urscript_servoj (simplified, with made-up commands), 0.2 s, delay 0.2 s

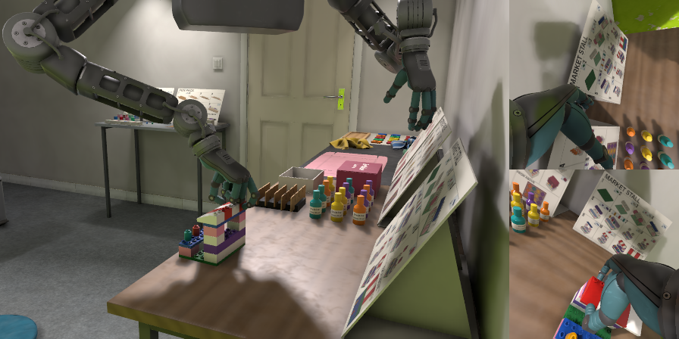R joints 17 52 -83 117 0 -40 48, 257 -95 92, -6 1 -100, 72 69 -4, 30, tips 16 16 109, 16 77 110, 6 45 62, -10 43 56. L joints -18 53 3 139 47 -97 36, 302 305 308, -46 0 -89, -89 0 46, 96, tips 15 12 123, 21 -106 124, 4 -106 125, -13 -107 122. Torso joints 563. Base. Camera 1121 -364 390, -91 34 -22, 34 94 2
right: servoj([0.3036, 0.9038, -1.4421, 2.0425, -0.0006, -0.6991, 0.8337])
right: rq_move(175)
right: set_thumb([0.016, 0.016, 0.109])
right: set_index([0.016, 0.077, 0.110])
right: set_middle([0.006, 0.045, 0.062])
right: set_ring([-0.010, 0.043, 0.056])
left: servoj([-0.3208, 0.9191, 0.0444, 2.4205, 0.8142, -1.6848, 0.6226])
left: rq_move(0)
left: set_thumb([0.015, 0.012, 0.123])
left: set_index([0.021, -0.106, 0.124])
left: set_middle([0.004, -0.106, 0.125])
left: set_ring([-0.013, -0.107, 0.122])
set_torso([0.563])
set_base([0.000, 0.000, 0.0000])

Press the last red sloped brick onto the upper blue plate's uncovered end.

right: servoj([0.3233, 1.0100, -1.4311, 2.2288, 0.0439, -0.7808, 0.8220])
right: rq_move(149)
right: set_thumb([0.015, 0.010, 0.115])
right: set_index([0.015, 0.086, 0.117])
right: set_middle([0.006, 0.044, 0.072])
right: set_ring([-0.010, 0.041, 0.063])
left: servoj([-0.3206, 0.9189, 0.0438, 2.4214, 0.8141, -1.6854, 0.6235])
set_base([0.000, 0.000, -0.0001])
